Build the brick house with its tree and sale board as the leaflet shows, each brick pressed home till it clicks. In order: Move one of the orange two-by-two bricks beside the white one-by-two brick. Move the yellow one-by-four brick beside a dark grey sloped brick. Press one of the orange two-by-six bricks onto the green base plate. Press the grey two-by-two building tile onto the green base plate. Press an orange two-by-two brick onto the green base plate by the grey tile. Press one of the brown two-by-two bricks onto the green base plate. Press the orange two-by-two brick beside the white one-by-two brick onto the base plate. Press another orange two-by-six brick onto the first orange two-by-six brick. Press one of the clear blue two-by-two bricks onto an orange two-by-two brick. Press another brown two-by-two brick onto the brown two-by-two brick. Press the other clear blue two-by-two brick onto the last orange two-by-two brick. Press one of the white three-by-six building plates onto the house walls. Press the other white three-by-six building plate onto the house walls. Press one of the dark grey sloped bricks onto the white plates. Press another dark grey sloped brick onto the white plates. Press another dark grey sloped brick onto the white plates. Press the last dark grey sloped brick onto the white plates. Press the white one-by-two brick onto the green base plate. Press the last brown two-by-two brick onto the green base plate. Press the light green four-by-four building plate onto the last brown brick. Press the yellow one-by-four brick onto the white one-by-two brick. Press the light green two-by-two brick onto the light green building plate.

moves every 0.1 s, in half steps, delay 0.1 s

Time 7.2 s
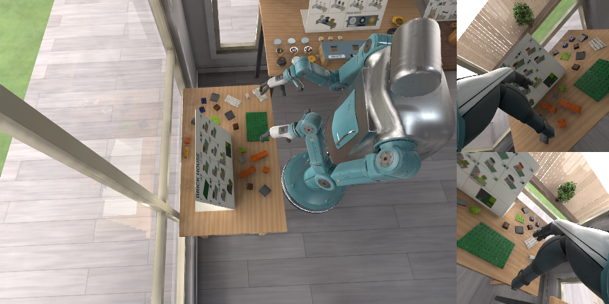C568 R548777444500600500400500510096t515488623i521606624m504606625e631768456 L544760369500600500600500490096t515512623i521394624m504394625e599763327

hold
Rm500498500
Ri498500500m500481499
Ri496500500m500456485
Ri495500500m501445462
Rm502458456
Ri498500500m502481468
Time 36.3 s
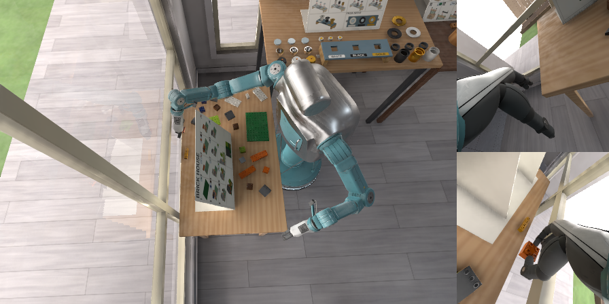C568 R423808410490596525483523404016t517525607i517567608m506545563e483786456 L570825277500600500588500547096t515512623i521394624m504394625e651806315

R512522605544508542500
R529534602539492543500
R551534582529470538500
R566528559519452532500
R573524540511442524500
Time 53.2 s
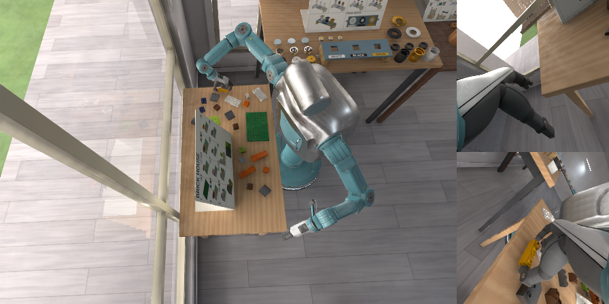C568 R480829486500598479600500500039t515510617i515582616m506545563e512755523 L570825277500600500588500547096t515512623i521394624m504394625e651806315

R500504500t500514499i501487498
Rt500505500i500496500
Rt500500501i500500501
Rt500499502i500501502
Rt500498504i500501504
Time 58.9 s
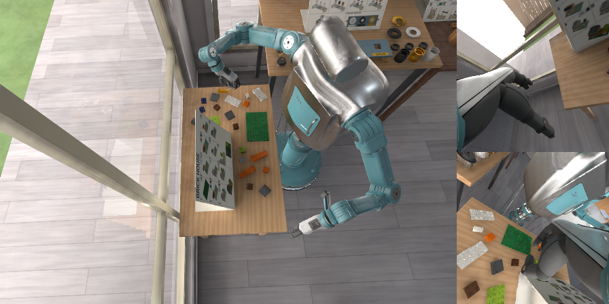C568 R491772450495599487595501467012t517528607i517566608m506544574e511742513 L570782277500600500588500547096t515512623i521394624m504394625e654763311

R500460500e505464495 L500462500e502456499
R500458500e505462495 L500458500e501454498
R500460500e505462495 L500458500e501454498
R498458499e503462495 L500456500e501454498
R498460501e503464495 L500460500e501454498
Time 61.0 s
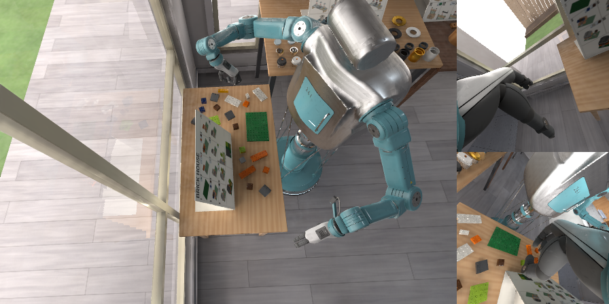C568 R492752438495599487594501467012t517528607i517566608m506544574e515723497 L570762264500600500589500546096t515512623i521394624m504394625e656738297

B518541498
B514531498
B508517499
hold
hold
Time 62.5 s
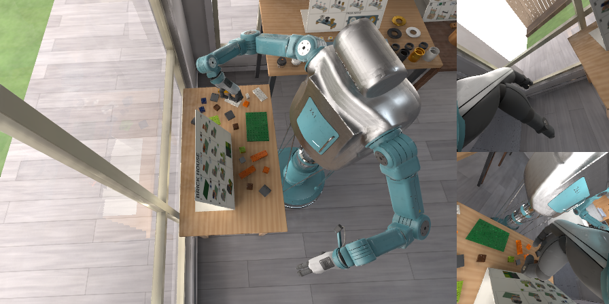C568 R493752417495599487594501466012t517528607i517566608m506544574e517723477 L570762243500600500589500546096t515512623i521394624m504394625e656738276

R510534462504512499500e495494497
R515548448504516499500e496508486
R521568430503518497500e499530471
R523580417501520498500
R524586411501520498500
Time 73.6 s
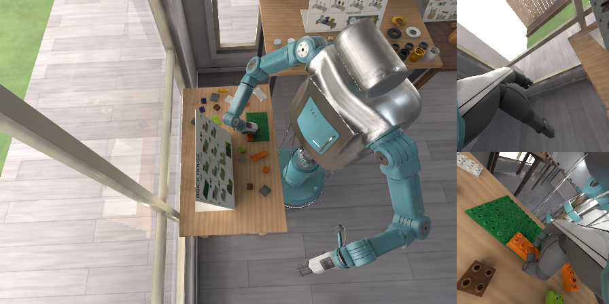C568 R520828411500600500600500505008t518531605i518564605m507545562e526747459 L571762243500600500589500546096t515512623i521394624m504394625e656738276

R503512503t501505499i501493499
R502496501t500502500i500497500
R502490501t500500499i500501500
R501484498500502500500t500501499i500500499
R496476486500512500500t500499499i500501499
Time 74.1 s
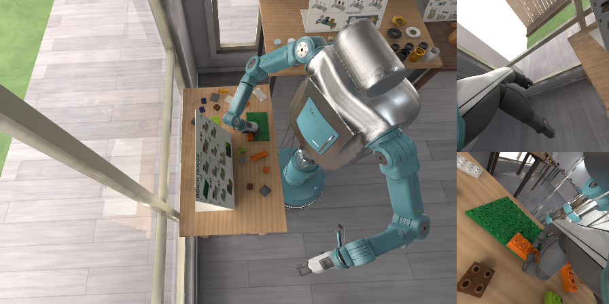C568 R520826411500600500600500505008t517531605i518564606m507545562e526747460 L570762243500600500589500546096t515512623i521394624m504394625e656738276

R490470472500526500500t500498500i500501499
R482472447500542500500t500494501i500505499
R473480424500554500500t499490501i499509501m500499505e491504475
R468488403498562501500t499491501m500498507
R463496394500566500500i499505502m500499508
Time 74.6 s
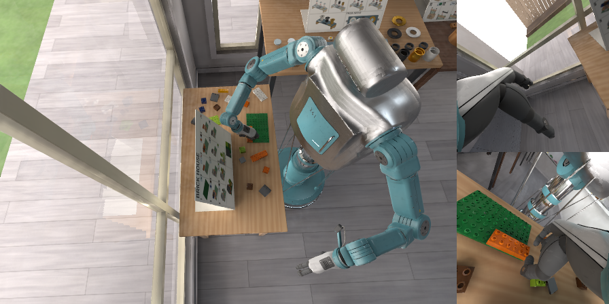C568 R516820398500600501596500471019t517524606i517570606m507544565e525747458 L570762243500600500589500546096t515512623i521394624m504394625e656738276

R463504392500568500500m500500506
R467510399498566501500m500500505
R474516418499560502500i500501500
R480520439499550502500t500499500
R486522464499536502500
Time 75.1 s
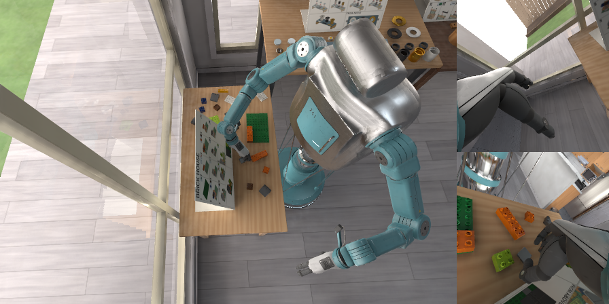C568 R507822373501600501565500424024t516520606i517574607m507543574e526751445 L570762243500600500589500546096t515512623i521394624m504394625e656738276

R493518483499522502500
R499510496500510500500
R500504500
hold
hold
hold
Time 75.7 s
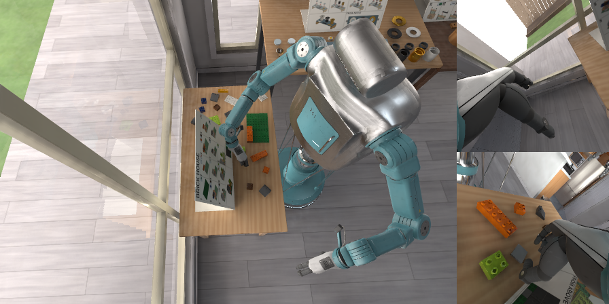C568 R506825369501600500553500415025t517519606i517574607m507543574e528753442 L570762243500600500589500546096t515512623i521394624m504394625e656738276

R510508506501502502500
R518516512
R513530511
R505538505
R500532500
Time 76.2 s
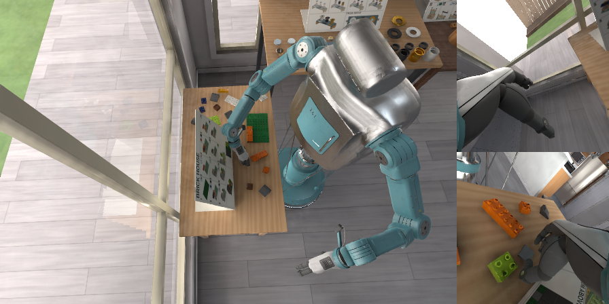C568 R508830371500600500552501415025t517519606i517574607m507543574e530754444 L571762243500600500589500546096t515512623i521394624m504394625e656738276

R500520500
R499512498
R499508498t500502500i500497500
Rt500504500i500495500
Ri500496501
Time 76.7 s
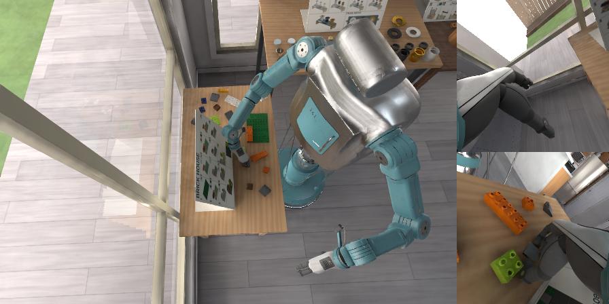C568 R508834370500600500552500415023t516520606i517573607m507543574e531755441 L571762243500600500589500546096t515512623i521394624m504394625e656738276

Ri500496501
Rt500502500i500496501
Rt501503501i501496501
Rt501503500i501496500
R499504504500500500500t500500499i500499500
Rt500503499i500497499m500500498
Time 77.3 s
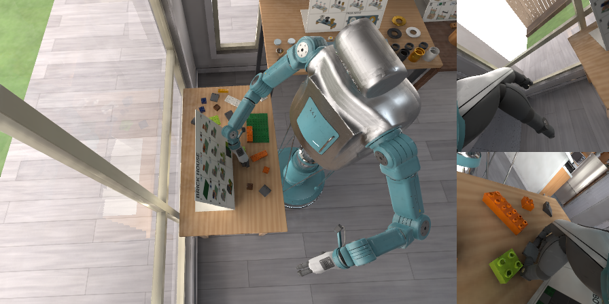C568 R508834370500600500552500415016t517524607i518567607m507543574e531755440 L571762243500600500589500546096t515512623i521394624m504394625e656738276

Rt500506498i501494498m500500497
Rm500500497
R501498502t500507498i501492498m500500497
R501490502m500500497
R503476503500504500500m500500497
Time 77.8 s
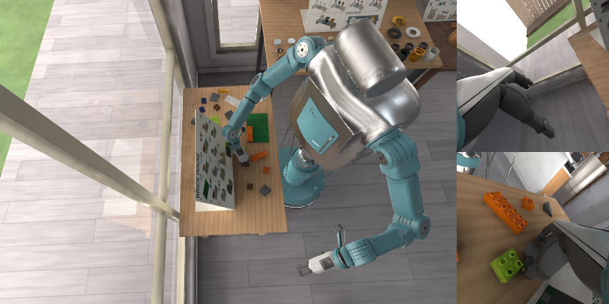C568 R508833371500600500552500415015t517525607i518567608m507543571e531755441 L570762243500600500589500546096t515512623i521394624m504394625e656738276

R506460507500508500500m500500497
R515448517501514498500
R525442531501516498500m500500497
R546456554501518496500
R564474576501520496500
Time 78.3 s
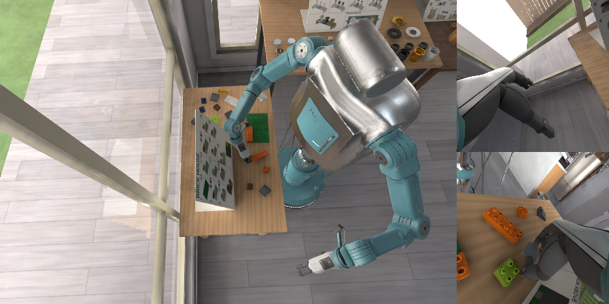C568 R511823374500600501545500411015t517525607i517567608m507543566e532754452 L570762243500600500589500546096t515512623i521394624m504394625e656738276

R575490587501520496500m500501498
R579498593501520496500
R579502593501520496500
R578504591501520496500
R569514579500520494500
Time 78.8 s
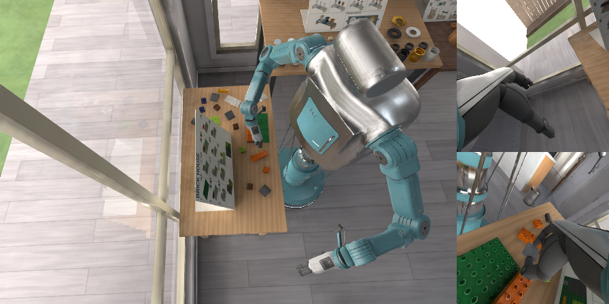C568 R530819397504600501527500404016t517525607i517567608m507544563e545747480 L570762243500600500589500546096t515512623i521394624m504394625e656738276

R555526564501520496500
R537536544501518496500
R522540527501514498500
R509536512499510498500
R503526505499506498500
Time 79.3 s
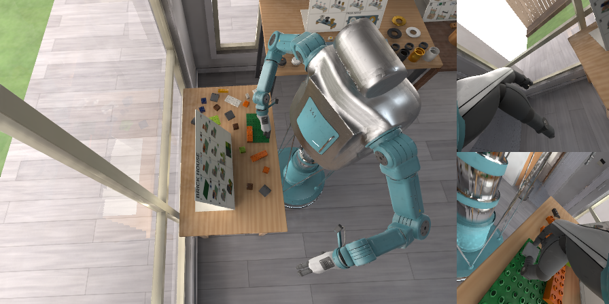C568 R543826412508600501511500401016t517525607i517567608m507544563e554740491 L570762243500600500589500546096t515512623i521394624m504394625e656738276

R500512500
hold
hold
hold
R498500494500504500500
R497500490500508500500
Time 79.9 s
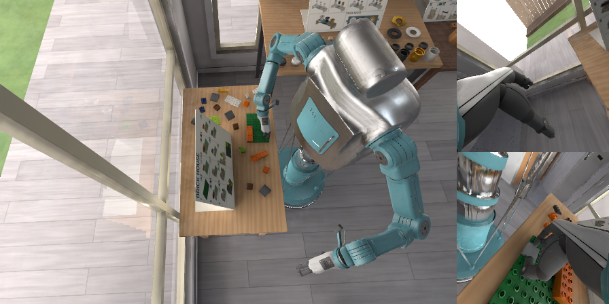C568 R544829412508600500508500400016t517525607i517567608m507544563e555741490 L570762243500600500589500546096t515512623i521394624m504394625e656738276

R497500490500508500500
R497500490500506500500
hold
hold
hold
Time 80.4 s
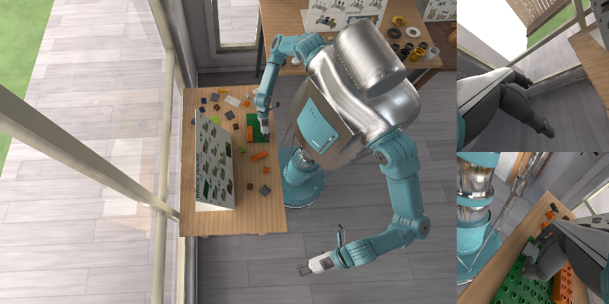C568 R543829410509600500503500400016t517525607i517567608m507544563e557743489 L570762243500600500589500546096t515512623i521394624m504394625e656738276

R500502500
R501504502
R501506502500498500500
R500506500
R499506498
R499506498
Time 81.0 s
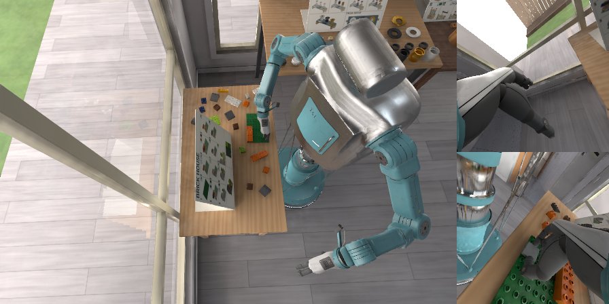C568 R543830410509600500504500400016t517525607i517567608m507544563e557743489 L570762243500600500589500546096t515512623i521394624m504394625e656738276

hold
hold
R500500500
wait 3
Rt500506498i501493497m500501499
Rt500502499i501497499
Rt500499500i500501500m500499500
Rm500499501
Rt500498500i500502500
Rt500497500i500502500
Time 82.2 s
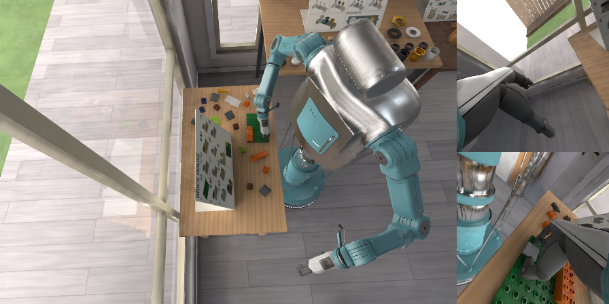C568 R543831410509600500504500400017t517524607i517568608m507544563e557743489 L570762243500600500589500546096t515512623i521394624m504394625e656738276

Rt499495501i499504500
Rt499496500
Rt499496500
hold
hold
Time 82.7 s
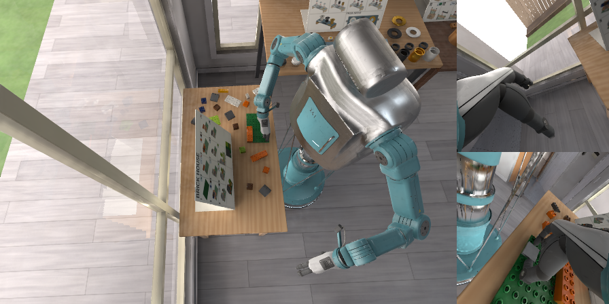C568 R543831410509600500504500400024t516519607i516572608m507544564e557743489 L570762243500600500589500546096t515512623i521394624m504394625e656738276

R500494500501500502500
R500484500499500504500t500501500i500498500m500499508
R500484500500498508500t501508500i501492500m500499511
R502492499501498510500t502512500i501494500
R502498499500498508500i501494500
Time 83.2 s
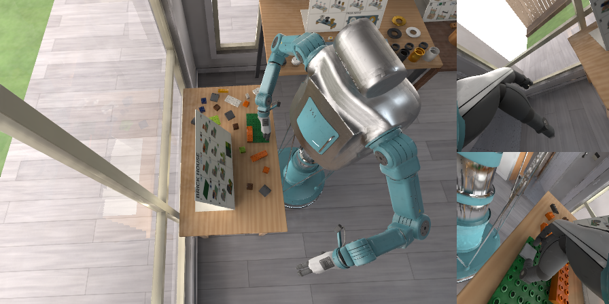C568 R543828410504600500504500400018t516522607i517568608m507543572e558742490 L570762243500600500589500546096t515512623i521394624m504394625e656738276

R502500499500498506500t501507500
R501500502499500504500t499496499i500497498m500501499
Ri500498499m500501500
R500500500t500500499i500498500
Rt501503500
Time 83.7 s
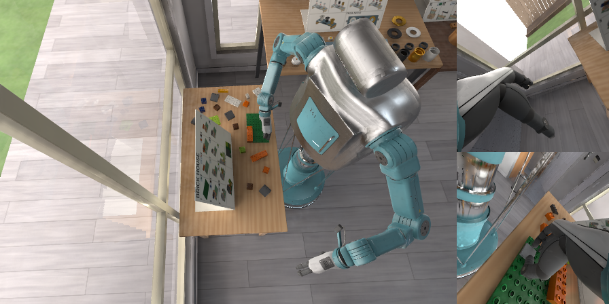C568 R543828410500600500505500400013t517526606i518563607m507544574e560742491 L570762243500600500589500546096t515512623i521394624m504394625e656738276

hold
Rt500504500
Rt500501500i501497499
R500502500t500503500i500499500
R500506500t500501499i500498499
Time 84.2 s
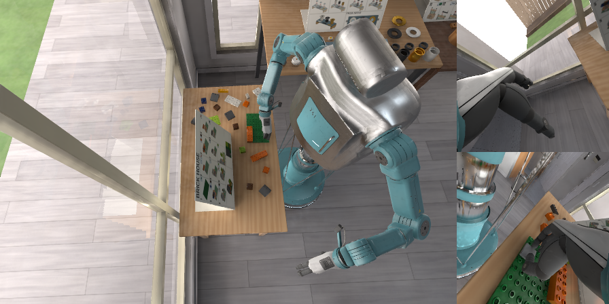C568 R543828410500600500505500400006t518531606i518561608m507544574e560742491 L570762243500600500589500546096t515512623i521394624m504394625e656738276

R500510500t500501500i500501500
R501514502i500501500
R501516502
R502516506
R502514506t500500501
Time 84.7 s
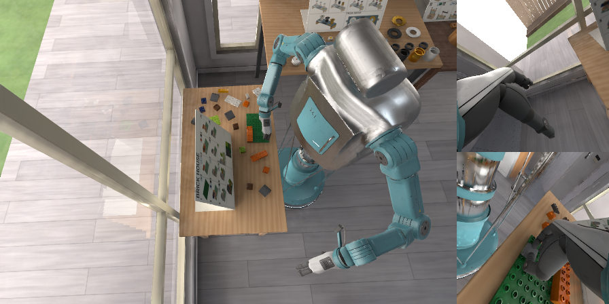C568 R543831410500600499505499400005t518532605i518561607m507544574e560743490 L571762243500600500589500546096t515512623i521394624m504394625e656738276

R502512506502498501500i499501502
Rt500499502
Rt500499502i499501503
Ri499502503
Rt500497502i499504503
R501506504502500499500t500496502i499505503
R500498500t500495502i498506503
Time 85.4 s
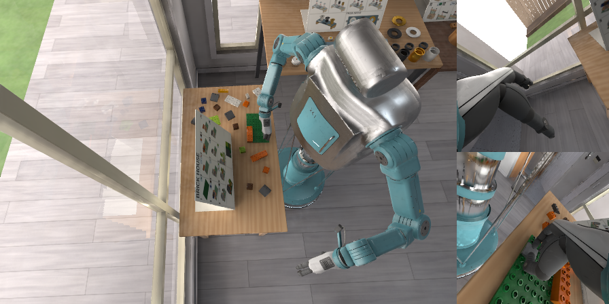C568 R543831410500600499505500400005t517533606i518561607m507544574e559743490 L571762243500600500589500546096t515512623i521394624m504394625e656738276

R499492498
R499484498i499506502
R499476490500502500500t500498499i499504500
R498470476500506500500i500501499
R496470454500512500500t500499499i501499498
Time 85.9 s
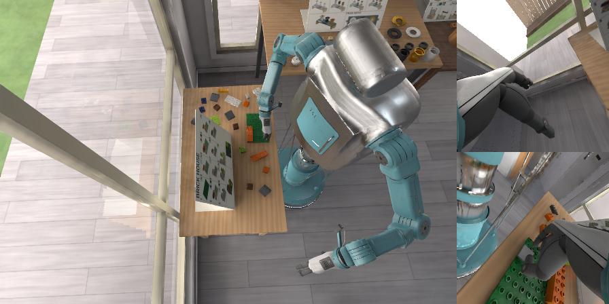C568 R543827408500600500504500400014t517527607i517569609m507544574e560742491 L570762243500600500589500546096t515512623i521394624m504394625e656738276

R494474431500516500500
R492478409500518500500i500499499
R490482395500520500500
R489488389500520500500
R489494389501518502500
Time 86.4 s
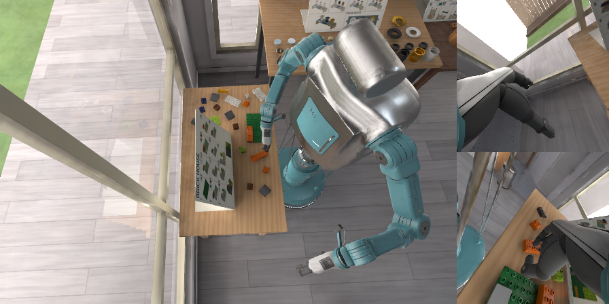C568 R541821387500600500489500401014t517527606i517567608m507544574e568755478 L570762243500600500589500546096t515512623i521394624m504394625e656738276

R489498391501518502500
R491504397498520501500
R493512413498518501500e512524414
R494516433500514500500e492514440
R495516458500510500500e483506467
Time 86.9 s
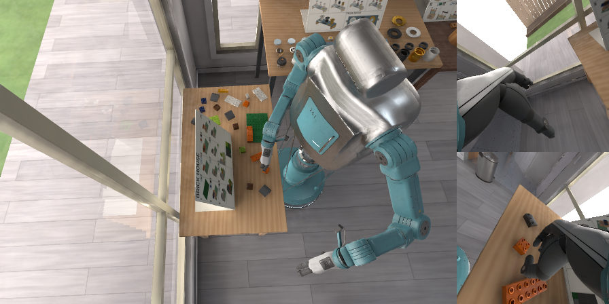C568 R538822361500600500472500404014t517527606i517567608m507544574e573766451 L571762243500600500589500546096t515512623i521394624m504394625e656738276

R497514480498508501500e486502487
R500510494e494500500
Re496500501
hold
hold
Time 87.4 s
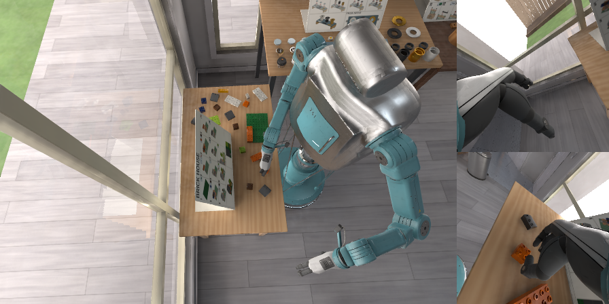C568 R538825357500600500468500405014t517527606i517567608m507544574e570767446 L570762243500600500589500546096t515512623i521394624m504394625e656738276

R506504500
R512510499e497498503
R512518499e488498503
R504522501e486500502
R500518500e492500500
R499508498t500503500i500497500
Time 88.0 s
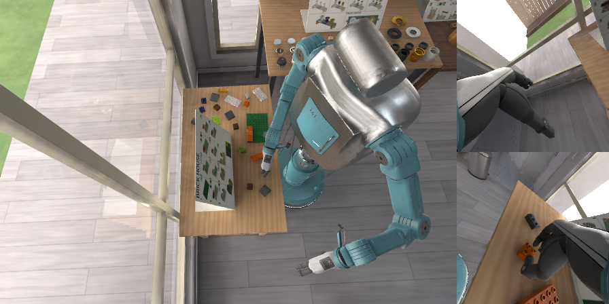C568 R540828357500600500468500405014t517527606i517567608m507544574e569767447 L570762243500600500589500546096t515512623i521394624m504394625e656738276

R500504500t500505500i500495500
hold
Ri500496501
Rt500497500i500500501
Rt500500499i501498499m500499499
Rt500503498i501496498m500500497
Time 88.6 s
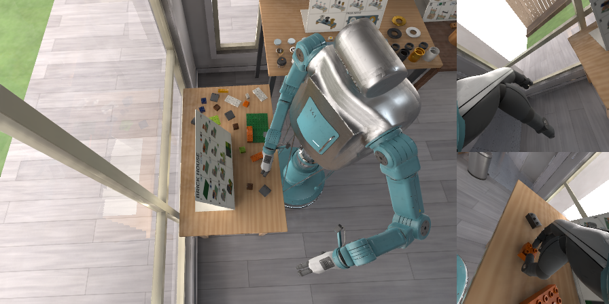C568 R540829356500600499468499405008t518530607i518563608m507544574e569767447 L571762243500600500589500546096t515512623i521394624m504394625e656738276

Rt500506497i501494497m500500497
Rm500500497
R500496500t500507498i501493498m500500497
R499488502m500500497
R497472513500496500500t500505498m500500497
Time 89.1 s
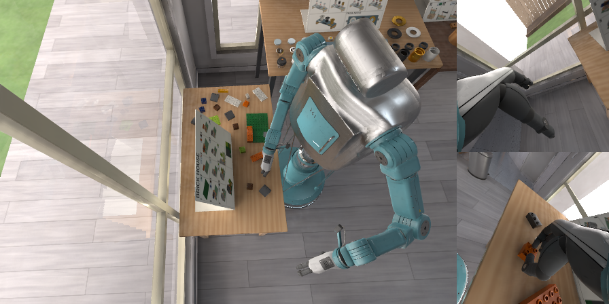C568 R540829356500600500468500405007t518530606i518562607m507544570e569767447 L570762243500600500589500546096t515512623i521394624m504394625e656738276

R497458528500490500500t501503498i501495498m500500497
R494454555500484500500t500503498i500496498m500500497
R491460583502480499500m500500497
R489474606502478499500t500504498i501495498
R488490617500478500500t500505497i501494497m500501498
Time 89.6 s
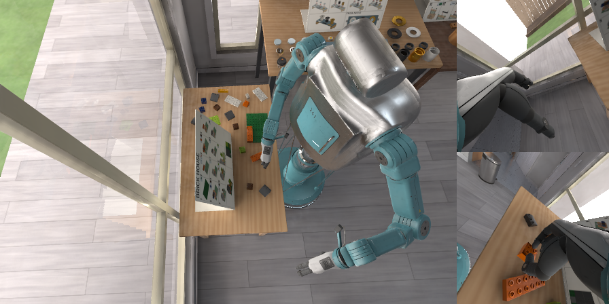C568 R539819368499600500478500402007t518530607i518562608m507544565e563763460 L570762243500600500589500546096t515512623i521394624m504394625e656738276

R487504620500476500500t500506497i501493497m500501498
R486514611499476498500
R489522590499480498500t500507497i501492496
R491526567502484499500
R494522541502488499500t500505497i501494497
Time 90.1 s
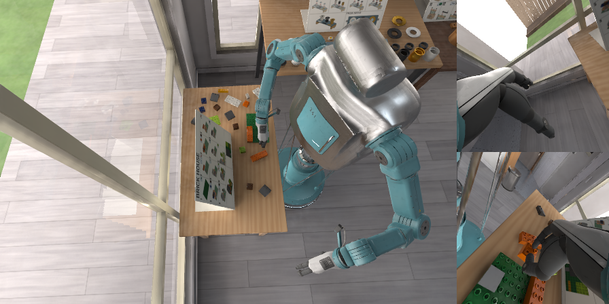C568 R536820396500600500498500400008t518531607i518562608m507545563e551745485 L570762243500600500589500546096t515512623i521394624m504394625e656738276

R497518519500492500500t500503498i501495498
R500510506500496500500m500500501
Rm500500502
hold
hold
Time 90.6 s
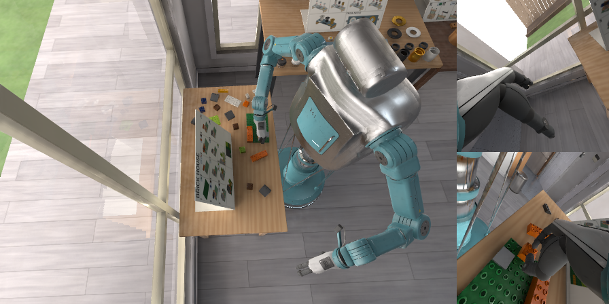C568 R535824402499600500505500400008t518531607i518562608m507545564e547741487 L570762243500600500589500546096t515512623i521394624m504394625e656738276

R502504499
R504508499
R504510499
R500510500
R498508499
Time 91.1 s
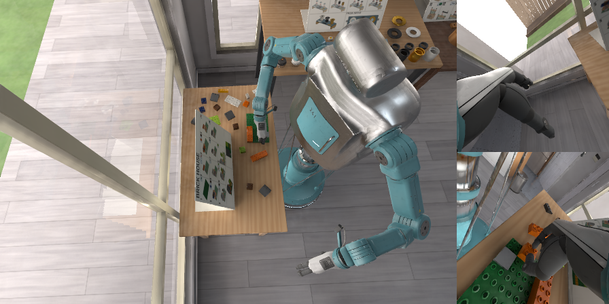C568 R535825402499600500505500400008t518531607i518562608m507545565e548742486 L570762243500600500589500546096t515512623i521394624m504394625e656738276

R499508498
R501512502
R501516504500502500500
R503520505t500504498i501494497
R504520507t500505498i501493497m500500499
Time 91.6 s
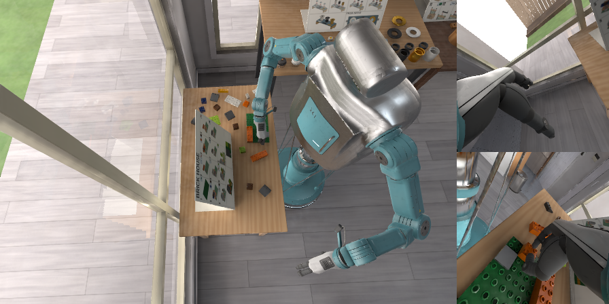C568 R535827402499600500504500400008t518530606i518562607m507545565e548743485 L571762243500600500589500546096t515512623i521394624m504394625e656738276

Rt500506498
R503518505t500507498i501492498m500500498
Ri501491498
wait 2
R502508501t500504499i501496499
R502498499t500501500i500499500
R499492498t500499500i500501500
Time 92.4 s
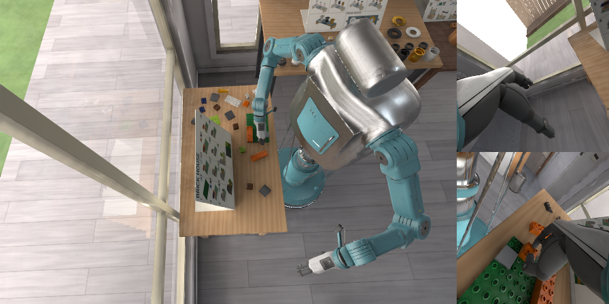C568 R535827402499600500504500400008t518531606i518562607m507545563e548743486 L571762243500600500589500546096t515512623i521394624m504394625e656738276

R499486496t500498500i500502500
R496476485t500497501i500503500
R492470469t500497500i500503500m500499503
R482470443500502500500m500499506
R476474419500504500500m500500507
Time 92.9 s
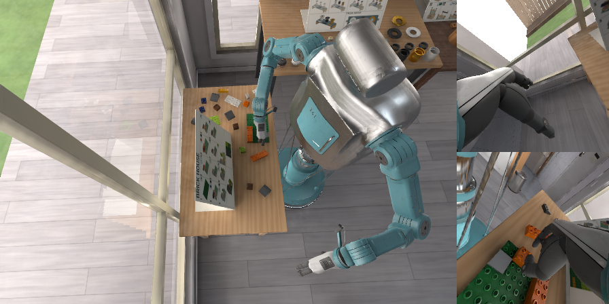C568 R534823399499600500504500400012t518528607i518565607m507545563e547743485 L570762243500600500589500546096t515512623i521394624m504394625e656738276

R469480399500504500500i499501500m500500506
R465486387500504500500m500500506
R464492381500504500500
R466496381500504500500
R466500383500504500500
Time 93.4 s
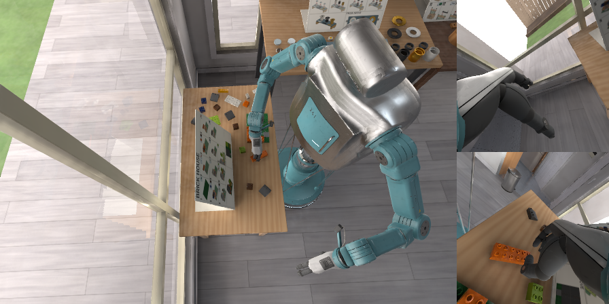C568 R526818372500600501501501400013t518527606i517567607m507544573e543756464 L570762243500600500589500546096t515512623i521394624m504394625e656738276

R466504383498504501500
R465510387498504501500
R469514394498504501500
R475518414501504502500
R480522435501504502500
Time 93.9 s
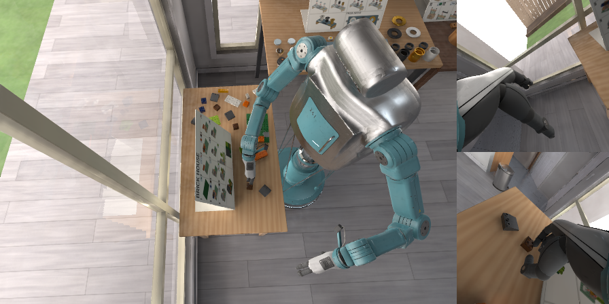C568 R518820342501600500497500400013t518527606i517567607m507544574e538760433 L570762243500600500589500546096t515512623i521394624m504394625e656738276

R488522462
R493518483498502501500
R499510496
hold
hold
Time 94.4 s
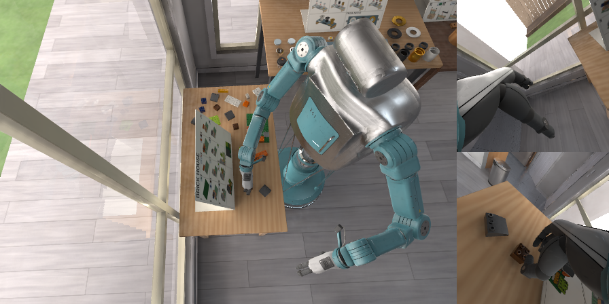C568 R515824332500600500495500400013t518527606i517567607m507544574e538758421 L570762243500600500589500546096t515512623i521394624m504394625e656738276

hold
R509504502
R516510504
R514518505
R505522503
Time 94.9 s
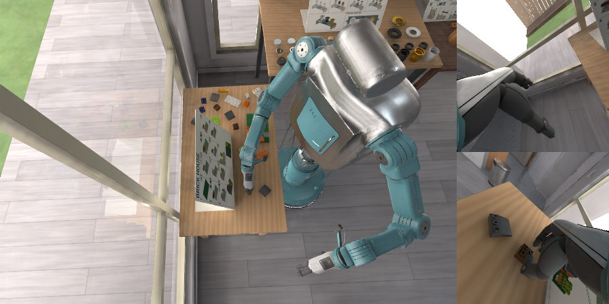C568 R517826333500600500495500400013t518527606i517567607m507544574e539759422 L570762243500600500589500546096t515512623i521394624m504394625e656738276

R500518500
R499510498t500503500i500498500
Rt500505500i501495500
hold
Ri501496501
